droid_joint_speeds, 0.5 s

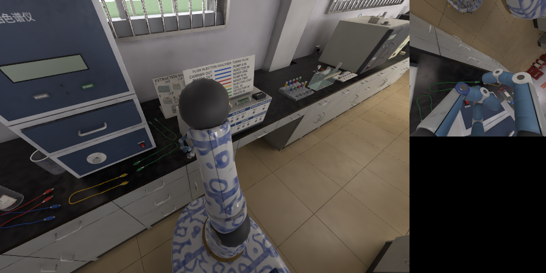R joints -7 20 -36 117 39 72 -144, 406 -25 184, -6 51 -86, -6 85 52, 26, tips 0 28 102, 15 9 133, -15 9 133. Torso joints 545. Base. Head -30 47. Camera 9 111 749, 59 -34 -73, -50 -87 0

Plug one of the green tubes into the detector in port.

[-0.25, 0.33, 0.21, -0.26, 0.32, -0.18, 0.26, 0.81, 0.000, 0.000, -0.004, 0.000, 0.000, 0.000, 0.000, 0.000, 0.000, 0.001, 0.000, 0.000, 0.000, 0.00, 0.00]
